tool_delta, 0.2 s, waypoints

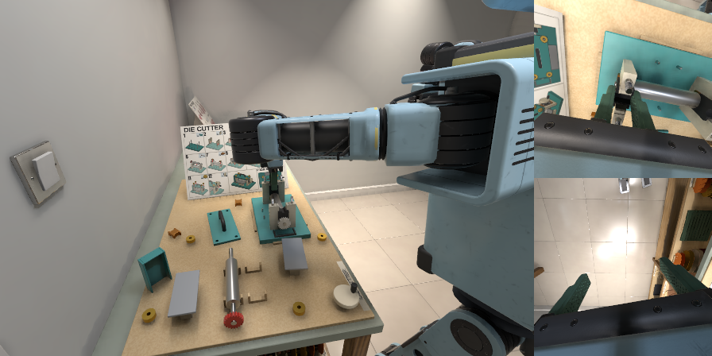R 543 215 888, 0 100 0, -92 0 -39, 110. L 11 416 806, 0 100 0, 15 0 -99, 25. Base. Camera 1359, -1 43 90, 100 3 0

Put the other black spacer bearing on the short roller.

R500500500 L500500507500500500487 B500500500
